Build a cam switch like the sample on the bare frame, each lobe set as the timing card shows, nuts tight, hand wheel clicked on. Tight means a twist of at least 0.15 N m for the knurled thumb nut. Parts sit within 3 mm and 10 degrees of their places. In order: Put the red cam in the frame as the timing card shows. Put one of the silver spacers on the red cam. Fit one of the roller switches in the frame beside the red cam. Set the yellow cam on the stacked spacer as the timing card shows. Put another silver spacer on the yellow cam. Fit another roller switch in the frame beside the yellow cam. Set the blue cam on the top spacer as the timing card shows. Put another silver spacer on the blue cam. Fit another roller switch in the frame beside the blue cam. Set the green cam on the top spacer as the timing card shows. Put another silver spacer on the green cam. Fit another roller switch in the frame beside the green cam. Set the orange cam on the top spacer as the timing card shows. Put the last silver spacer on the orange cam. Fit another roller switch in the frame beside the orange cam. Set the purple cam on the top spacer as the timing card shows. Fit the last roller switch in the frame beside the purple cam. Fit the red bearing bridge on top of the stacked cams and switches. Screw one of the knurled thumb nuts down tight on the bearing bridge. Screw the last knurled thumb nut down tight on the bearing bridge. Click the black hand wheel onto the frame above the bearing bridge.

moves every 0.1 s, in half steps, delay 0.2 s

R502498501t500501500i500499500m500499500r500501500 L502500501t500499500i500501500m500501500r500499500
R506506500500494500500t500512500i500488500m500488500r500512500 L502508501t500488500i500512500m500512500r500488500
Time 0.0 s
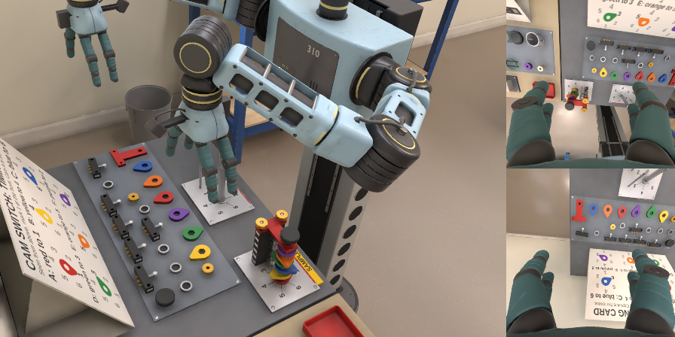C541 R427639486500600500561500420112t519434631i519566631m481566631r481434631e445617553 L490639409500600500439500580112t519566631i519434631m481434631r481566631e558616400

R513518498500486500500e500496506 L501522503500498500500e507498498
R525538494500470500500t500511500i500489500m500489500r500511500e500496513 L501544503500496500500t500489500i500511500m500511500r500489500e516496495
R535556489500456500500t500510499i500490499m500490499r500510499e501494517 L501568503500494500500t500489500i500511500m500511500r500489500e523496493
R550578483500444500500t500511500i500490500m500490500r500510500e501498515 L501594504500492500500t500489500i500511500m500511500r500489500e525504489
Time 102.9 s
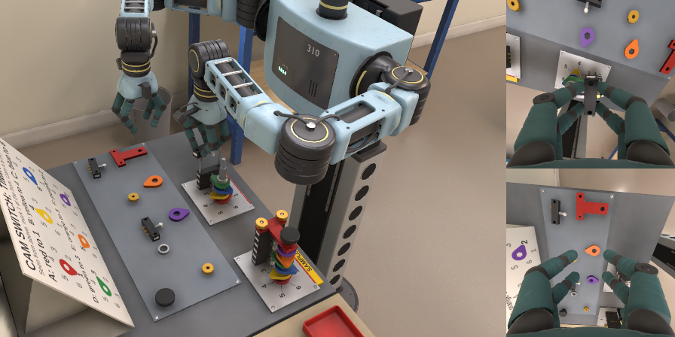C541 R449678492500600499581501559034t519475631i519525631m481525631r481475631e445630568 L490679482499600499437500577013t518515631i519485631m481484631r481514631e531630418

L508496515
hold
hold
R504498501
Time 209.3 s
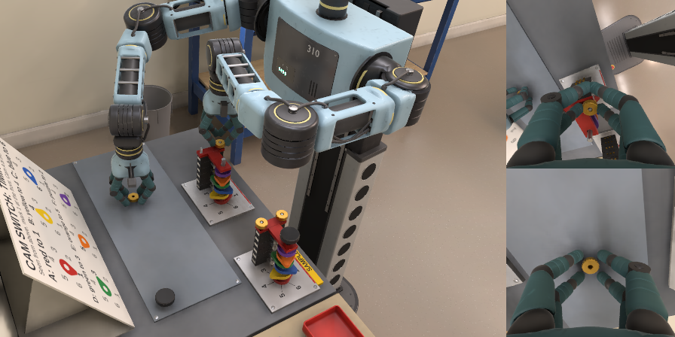C541 R447716468500600500403500477018t519483631i519517631m481517631r481483631e447644543 L496687493500600500599500515000t519504630i519494630m481482630r481516630e527629424

hold
L506500500500522500500
L508500501500542500500
L511498499500558500500
L513498500500558500500
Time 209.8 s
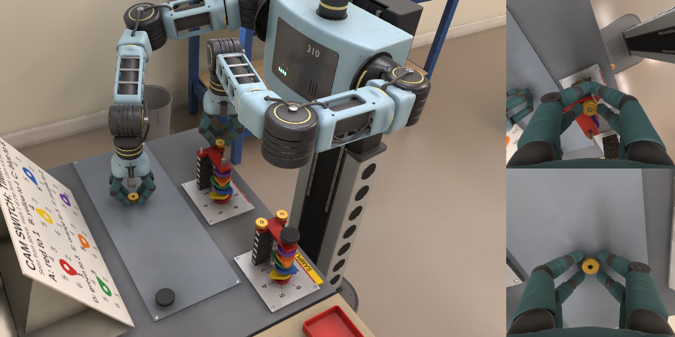C541 R447716468500600500403500477018t519483631i519517631m481517631r481483631e447644543 L496687493500600500600500509000t519504630i519494630m481482630r481516630e527629424

L509498499500544500500
hold
hold
hold
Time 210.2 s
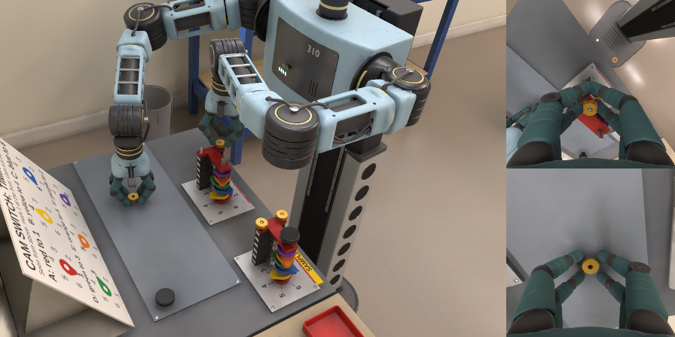C541 R447716468500600500403500477018t519483631i519517631m481517631r481483631e447644543 L497687493500600500598500479000t519504630i519494630m481482630r481516630e528629423

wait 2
R503500499t500504501i500495500m500495500r500505500 Lt500481489i500530479m500531483r500469482
R503502499 Lt500492494i500518488m500522490r500478489
Rt500504500i500495500m500495500r500506500 L500488494t500510500i500495498m500504498r500497498
Rt500506500i500495500m500495500r500506500 L497478482t500519502i500480501m500492501r500510501
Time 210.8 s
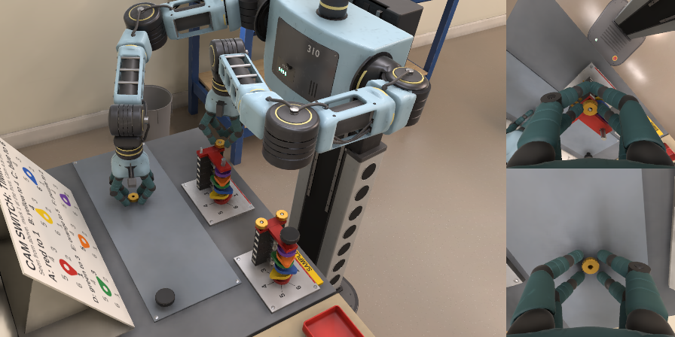C541 R447716468500600500403500477015t519484631i519515631m481515631r481485631e447644543 L497687493500600500598500478000t519504630i519494630m481482630r481516630e528629423

Rt500506500i500495500m500495500r500506500 L493468458500498500500t500518502i500478502m500490501r500511501
Rt500505500i500495500m500495500r500506500 L487466430499492502500t500515501m500489501r500511500
Rt500506500i500495500m500495500r500505500 L479472403500476500500m500494500r500505500
Rt500501499i500499499m500499499r500502499 L474476382500460500500m500498500
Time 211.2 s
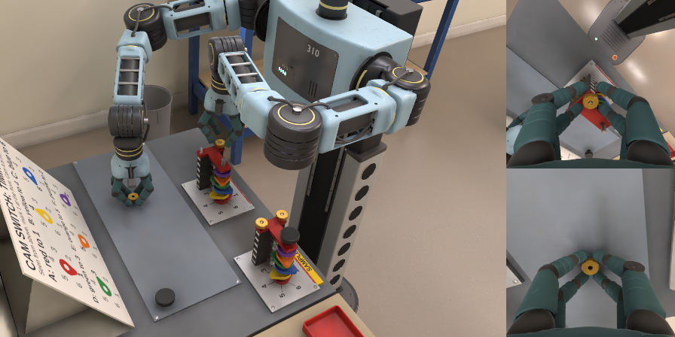C541 R447716468500600500403500477002t519491631i519510631m481510631r481491631e447644543 L496683489500600500598500479027t519522631i519479631m481476631r481524631e531627419

Rt500506498i500492497m500492497r500508497 L472482369500448500500
Rt500510495i500485493m500485493r500516492 L469490363498440499500
R504490501t500508497i500488495m500488495r500513495 L472506362498436499500
R505478504t500508497i500488495m500488495r500513494 L471520364498436499500
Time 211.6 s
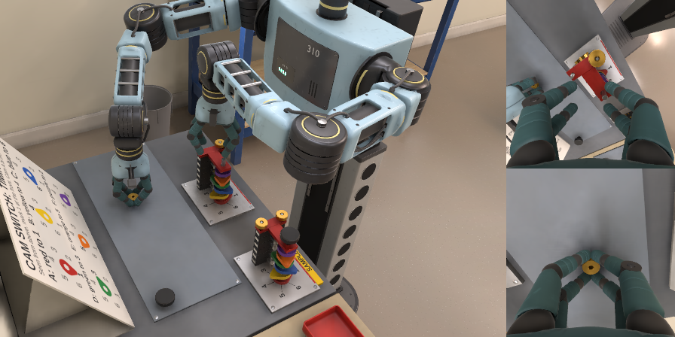C541 R447716468500600500403500477000t519495631i519506631m481507631r481495631e447644543 L491679467500600501600500506038t519527631i519473631m481472631r481528631e541626409

R513462506t500509496i500486493m500485493r500515493 L471534366497434501500
R520448509500496500500t500511494i500483491m500483491r500517490 L470542368497434501500
R534430511500480500500m500482491 L471548370497434501500
R546418515500460500500t500512493i500481489m500480489r500519488 L471552370497436501500
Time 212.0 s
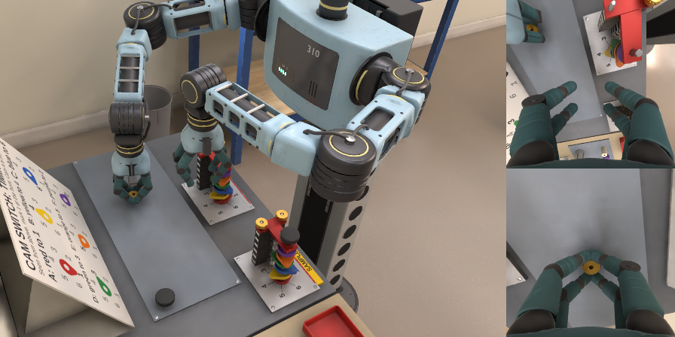C541 R448713469500600500403500476000t519495631i519506631m481507631r481495631e446642544 L486683447500600501593499538038t519527631i519473631m481472631r481528631e550629403

R560404522502434501500t500513493i500478488m500478488r500521487 L473556371497436501500
R573396526503412499500t500515492i500477486m500477486r500523486 L471556370497434501500
R583392529503396499500 L472558373497434501500
R591396532503390499500 L473558377497434501500
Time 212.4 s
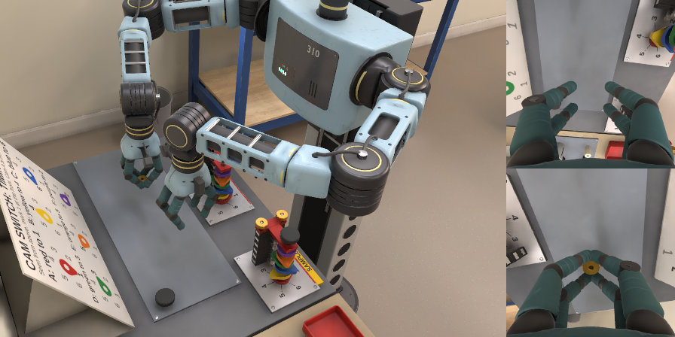C541 R455699471499600499412499453000t519496630i519506631m481506631r481496631e445636548 L481691425500600501573499569038t519527631i519473631m481472631r481528631e554633400

R594410535503388499500 L477556391497436501500
R597430536503388499500 L480552409497438501500
R597460536503388499500 L485544436497448501500
R590486534503392499500e503488484 L490534461497462501500
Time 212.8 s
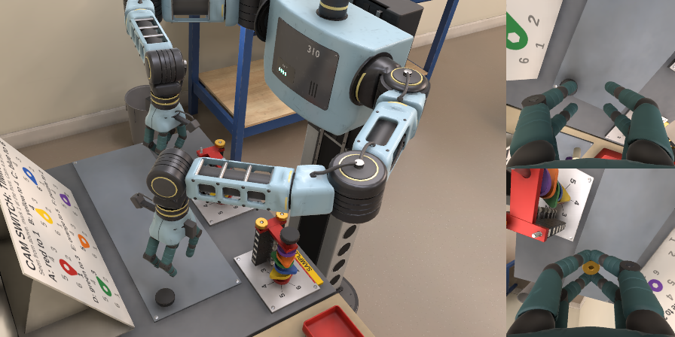C541 R472681477499600499463499407000t519496630i519506631m481506631r481496631e444629549 L477702404501600501538499592038t519527631i519473631m481472631r481528631e553637401

R571506528503410499500e500500487 L496522480497478501500
R550514521503432499500e502506488
R528512511501460498500e503504492 L498502499
R515508505501480498500e499506496
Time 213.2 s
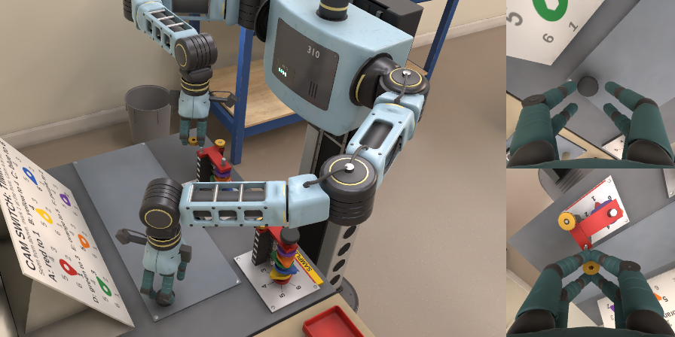C541 R483680481499600500511500401000t519496630i519506631m481506631r481496631e445629547 L476706398501600500522499598038t519527631i519473631m481472631r481528631e551639403

R506502502e500502500
hold
hold
hold
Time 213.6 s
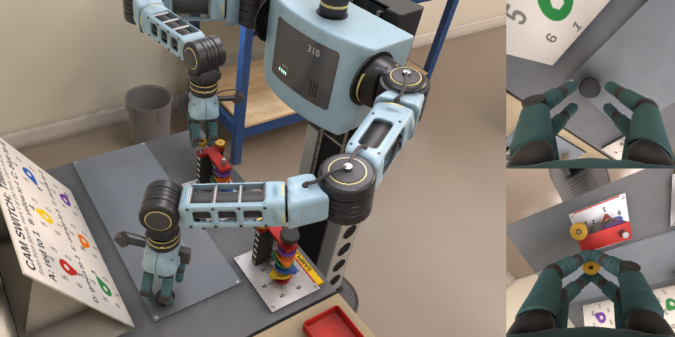C541 R486682482500600500524500403000t519496630i519506631m481506631r481496631e445629546 L475707398500600500522500598038t519527631i519473631m481472631r481528631e551639403

hold
R501500503
L501498503
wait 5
R499502502 L501504503
R499504504 L502510501
R499508504 L502518501
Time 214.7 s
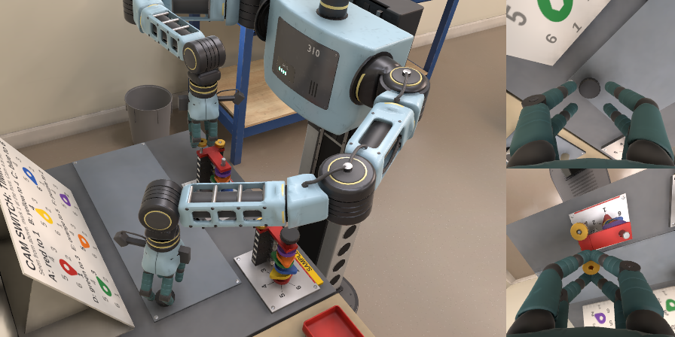C541 R486682482500600500524500403000t519496630i519506631m481506631r481496631e445629547 L475707398500600500522500598038t519527631i519473631m481472631r481528631e551639403

R501508503 L503522499
R501510503 L502526501
R502508501 L502526501499500502500
R501510503 L502524501
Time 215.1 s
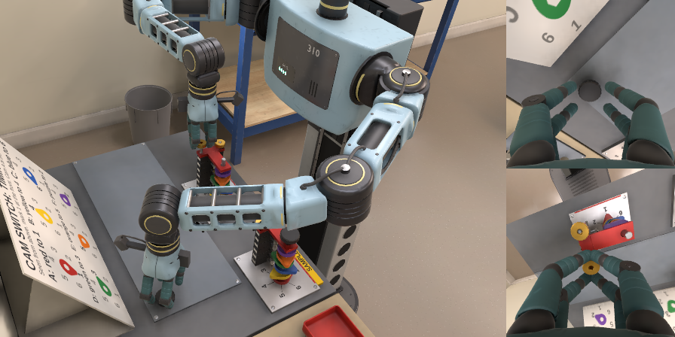C541 R485683482500600500524500403000t519496630i519506631m481506631r481496631e445630547 L475710398500600500522500598038t519527631i519473631m481472631r481528631e550640403

R502510501 L502520501
R502510501
R502508501 L501506503
R502506501499500502500
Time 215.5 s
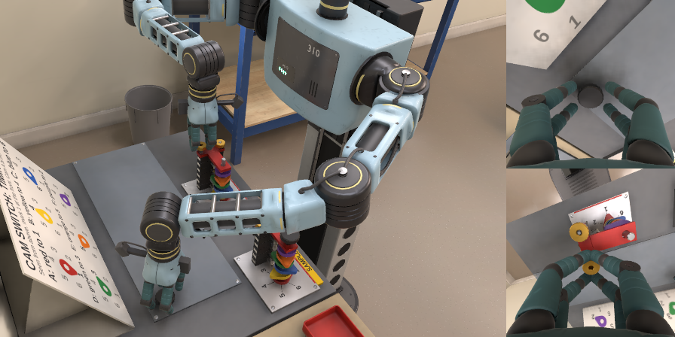C541 R485685482500600500524500403000t519496630i519506631m481506631r481496631e445631547 L475714398500600500522500598038t519527631i519473631m481472631r481528631e550642404

R502506501
Rt500510495i500484491m500484491r500516491
hold
R501500503
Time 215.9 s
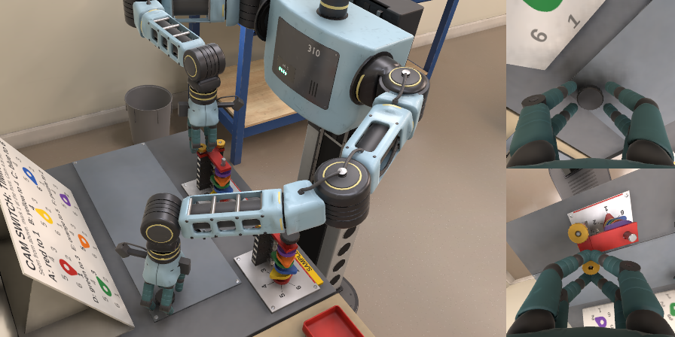C541 R486686482499600500524500403000t519496630i519506631m481506631r481496631e445631547 L475714398500600500522500598038t519527631i519473631m481472631r481528631e550642404

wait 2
R502500501500548500500
R502500501500596500500
R501500503500632500500
R499500502498644499500t499512494i500481490m500481490r500519489
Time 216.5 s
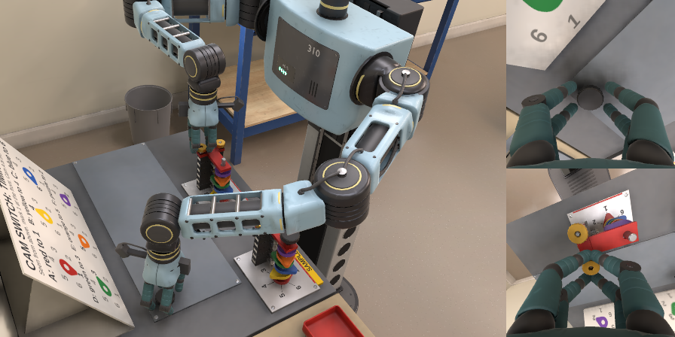C541 R486686482499600500502500400000t519495630i519506630m481506631r481496631e445631547 L475714398500600500522500598038t519527631i519473631m481472631r481528631e550642404

R499500502498648499500t499513493i500479488m500479488r500521487
R499498502498650499500t500515493i500477487m500477487r500523486e499498504
R501498504500650500500 Le493498502
R501500504500650500500
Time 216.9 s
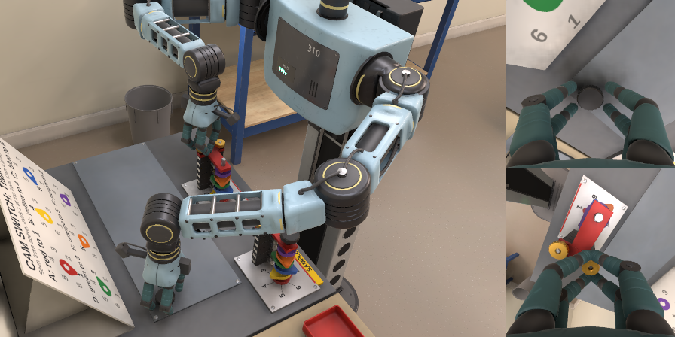C541 R486686482500600500435500424000t519496630i519506630m481506631r481496631e445632547 L475714398500600500522500598038t519527631i519473631m481472631r481528631e550642404

R501500504500650500500t500515492
R503500505500650500500
R503500503500650500500
R503500503499650502500
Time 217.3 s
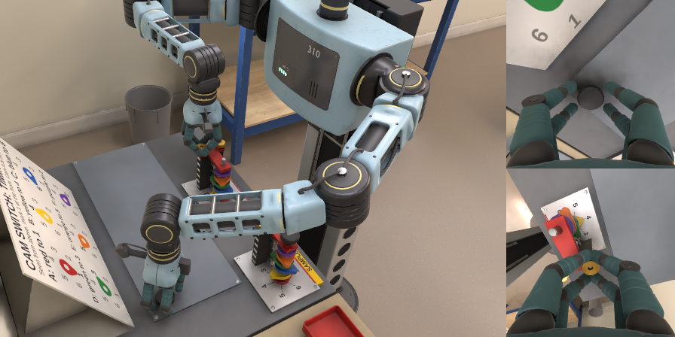C541 R486686482500600500400500500000t519496631i519506631m481506631r481496631e445631547 L475714398500600500522500598038t519527631i519473631m481472631r481528631e550642404

R503500503499650502500
R503498503499650502500
R504498501498650499500
R504500501498650499500
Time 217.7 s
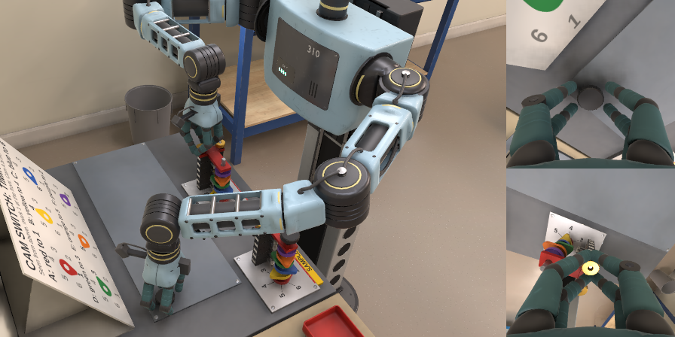C541 R486686482500600500435500576000t519496631i519506631m481506631r481496631e445632547 L475714398500600500522500598038t519527631i519473631m481472631r481528631e550642404

R504500501500650500500
R502498501500650500500
R503498499500650500500
R503498499500650500500
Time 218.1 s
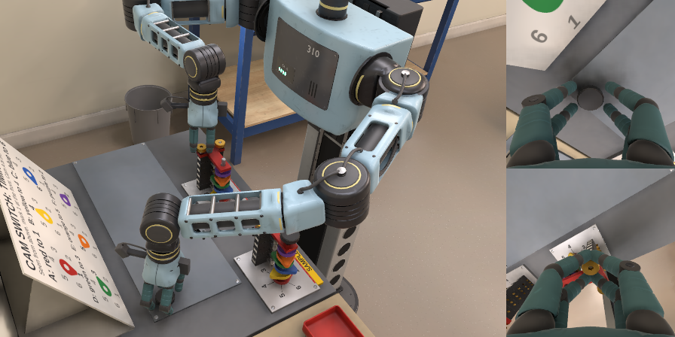C541 R486686482500600500515500599000t519496631i519506631m481506631r481496631e445634546 L475714398500600500522500598038t519527631i519473631m481472631r481528631e550642404

R502500501500650500500e501502496
R500500500500650500500
R500500500500650500500
R500498500500650500500
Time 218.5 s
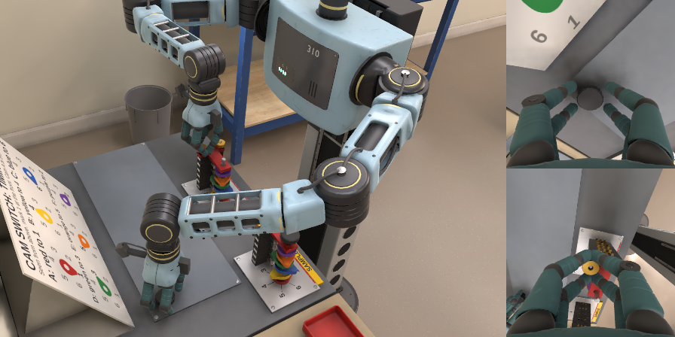C541 R486686482500600500585500553000t519496630i519506631m481506631r481496631e445634546 L475714398500600500522500598038t519527631i519473631m481472631r481528631e550642404

R500498500498650499500
R500498500498642499500
R500498500500602500500
R500500500500558500500
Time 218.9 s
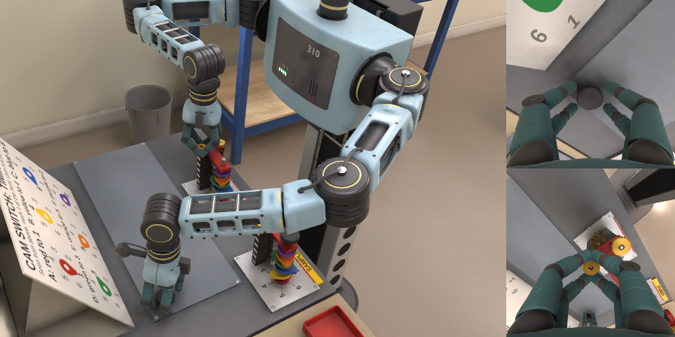C541 R485686482500600500592500461000t519496630i519506631m481506631r481496631e445635547 L475714398500600500522500598038t519527631i519473631m481472631r481528631e550642404

hold
hold
R500498500
hold
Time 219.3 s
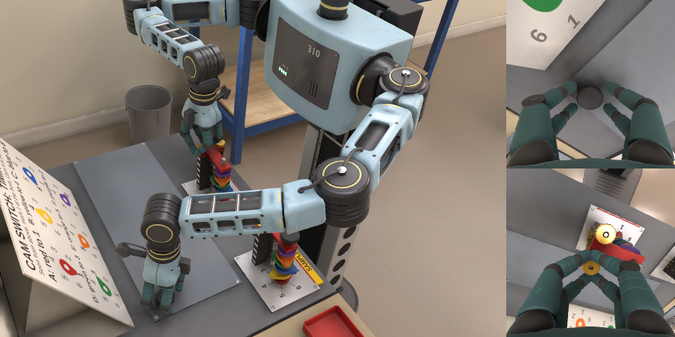C541 R485686482500600500579500439000t519496630i519506631m481506631r481496631e445636547 L475714398500600500522500598038t519527631i519473631m481472631r481528631e550642404

R500498500500494500500t499513493i500479488m500479488r500520488e501494498
R502500501500488500500t499505496i500489494m500489494r500510494e501494498
R503500503500458500500t499497500i500501499m500501499r500498499
R501498503500416500500t500494500i500505500m500505500r500493500
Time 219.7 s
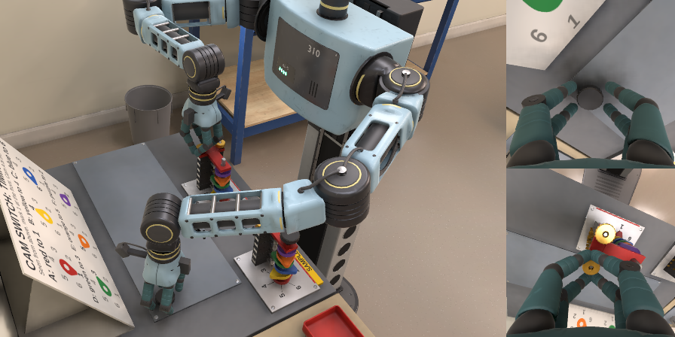C541 R485686482500600500581500441000t519495630i519506631m481506631r481495631e445635547 L475714398500600500522500598038t519527631i519473631m481472631r481528631e550641404

R501498503500378500500t500495501
R501498503500358500500m500503501
R503498503499350502500
R504498501499348502500
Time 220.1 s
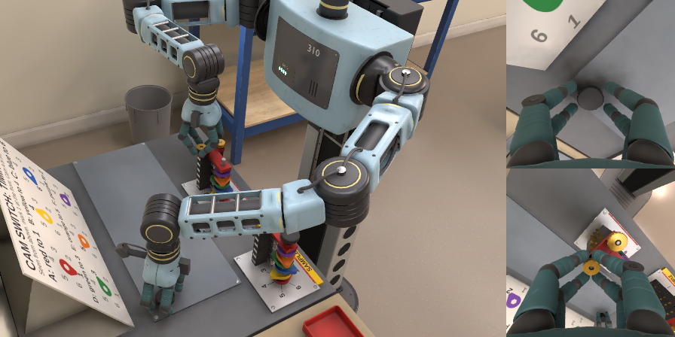C541 R485686482500600500600500495004t519490631i519510631m481510631r481489631e445635547 L475714398500600500522500598038t519527631i519473631m481472631r481528631e550641404

R502500501500346500500
R502500501502346501500e499490497
R501500503500348500500
R501498503500348500500
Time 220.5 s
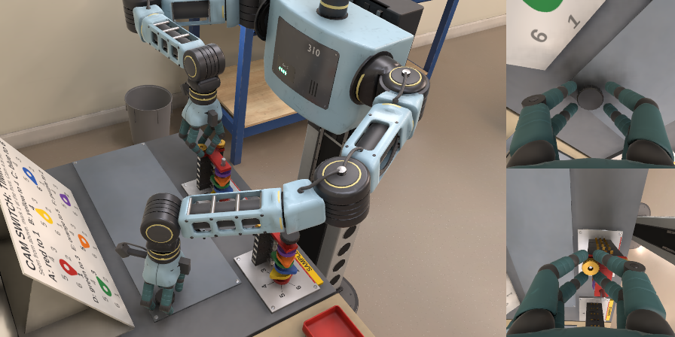C541 R486686482500600500559500580005t519489631i519511631m481511631r481489631e445634547 L475714398500600500522500598038t519527631i519473631m481472631r481528631e550641404

R502498501500348500500
R502498501500346500500
R502498501500346500500
R501498503500346500500
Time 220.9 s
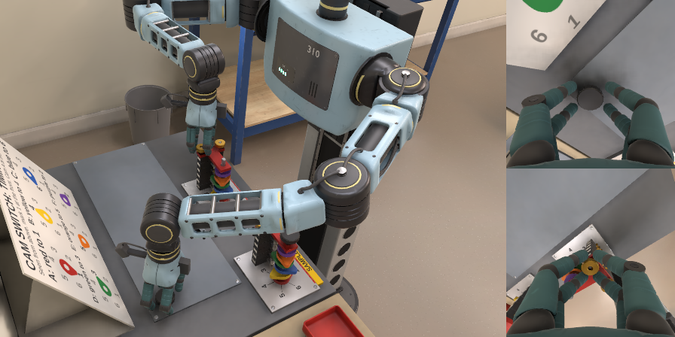C541 R486686482500600500476500597005t519489631i519511631m481511631r481489631e445633547 L475714398500600500522500598038t519527631i519473631m481472631r481528631e550642404

R501500503500348500500
R501500503500348500500e500492500
R502500501500348500500
R502498501500346500500
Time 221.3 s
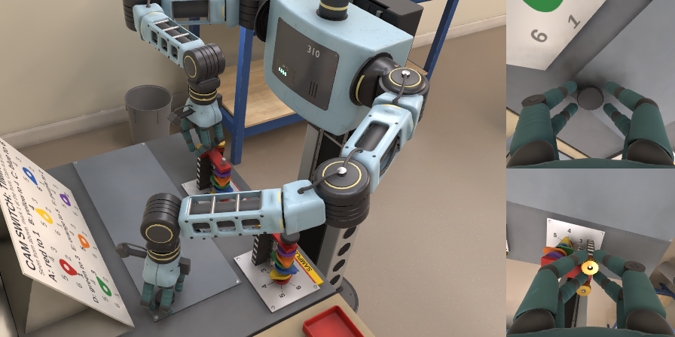C541 R486686483500600500415499553005t519489631i519511631m481511631r481489631e445633547 L475714398500600500522500598038t519527631i519473631m481472631r481528631e550642404

R501498503500346500500
R501498503500346500500
R501498503500348500500
R502500501500348500500
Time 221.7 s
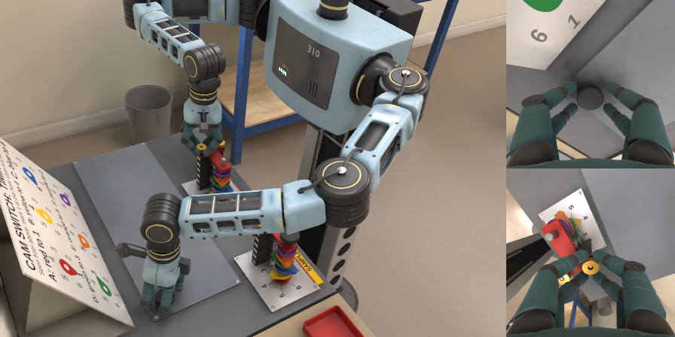C541 R486686482499600500409500458005t519489631i519511631m481511631r481489631e445632547 L475714398500600500522500598038t519527631i519473631m481472631r481528631e550642404

R502500501500348500500
R502500501500346500500
R501498503502346501500e501494498
R501498503502346501500 Le495502503
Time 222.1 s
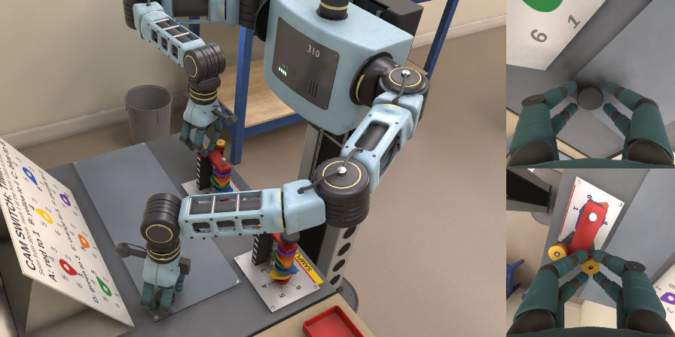C541 R486686482500600500464500407005t519489631i519511631m481511631r481489631e445632547 L475714398500600500522500598038t519527631i519473631m481472631r481528631e550642404

R501498503502374501500e499490497
R502500501500420500500
hold
hold
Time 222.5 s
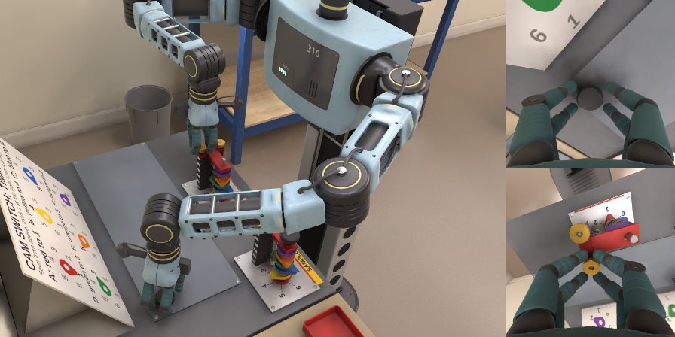C541 R486686483500600500536500407005t519489631i519511631m481511631r481489631e445631547 L475715398500600500522500598038t519527631i519473631m481472631r481528631e550642404

hold
hold
R496500501500508500500t500505500i500496500m500495500r500504500
R492500499500522500500
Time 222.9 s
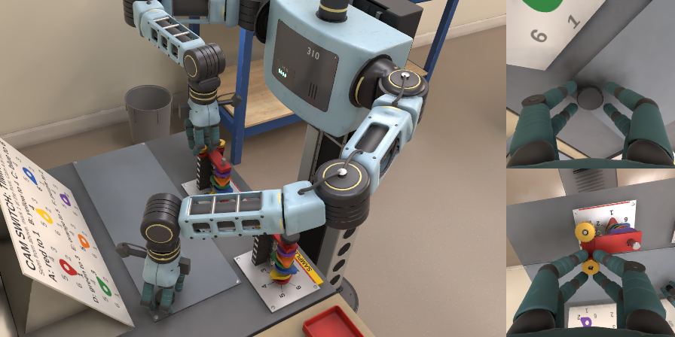C541 R486686482500600500541500409005t519489631i519511631m481511631r481489631e445631547 L475714398500600500522500598038t519527631i519473631m481472631r481528631e550642404

R491500501500562500500t500505500m500494500r500504500
R495498503500604500500t500504500i500501500r500504500
R497500503500634500500t500502499i500498499m500498499r500501500
R499500504500648500500t500510495i500485493m500486493r500513494
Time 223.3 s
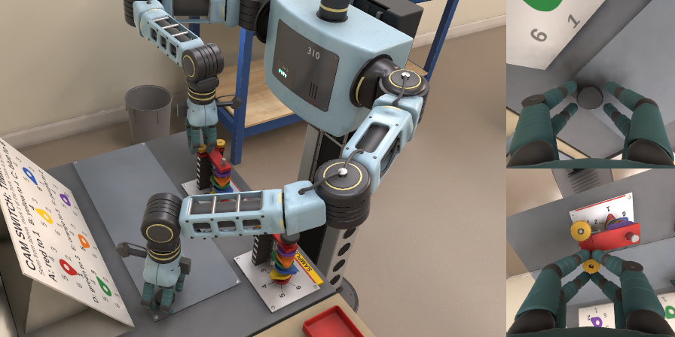C541 R485686483500600500504500400001t519493632i519510631m481506632r481492631e445631547 L475714398500600500522500598038t519527631i519473631m481472631r481528631e550642404

R501500504499654502500t500518489i500473485m500475484r500524485
R500500506499654502500t499523486i500467478m500469477r500531478e499496504
R500498506499654502500m500469477
R502498507497654501500t499518489m500470478
